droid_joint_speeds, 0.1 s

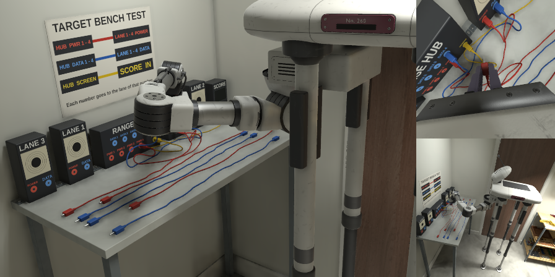R joints -64 97 82 122 -90 -68 -24, 722 -44 963, 35 -27 -90, -60 -80 0, 15. Torso joints 611. Base. Camera -333 999 1450, 61 -71 -35, -77 -63 -7

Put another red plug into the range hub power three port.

[-0.33, 0.10, 0.05, -0.15, 0.04, 0.02, -0.26, 1.00, -0.012, 0.000, 0.000, 0.00]
